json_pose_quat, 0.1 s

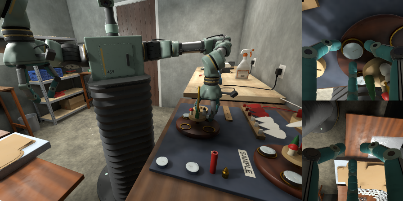R 350 -268 243, 0 0 -100, 41 -91 0, 31, tips 0 -23 146, 20 12 147, -20 12 146. L 381 345 54, -1 1 -100, 92 -38 -1, 47, tips 0 32 146, 27 -16 147, -28 -15 147. Base. Camera 832 -74 352, -89 29 -35, 33 94 -6
{"right": {"position": [0.350, -0.268, 0.243], "rotation": [0.001, 0.978, 0.210, 0.001], "gripper": 0.031, "thumb": [0.000, -0.023, 0.146], "index": [0.020, 0.012, 0.147], "middle": [-0.020, 0.012, 0.146]}, "left": {"position": [0.381, 0.345, 0.054], "rotation": [0.005, -0.832, -0.555, 0.002], "gripper": 0.047, "thumb": [0.000, 0.032, 0.146], "index": [0.027, -0.016, 0.147], "middle": [-0.028, -0.015, 0.147]}, "base": [0.000, 0.000, 0.000]}

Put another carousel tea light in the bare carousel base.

{"right": {"gripper": 0.030, "index": [0.020, 0.012, 0.146], "middle": [-0.021, 0.013, 0.147]}, "left": {"position": [0.394, 0.353, 0.077], "middle": [-0.028, -0.016, 0.147]}}
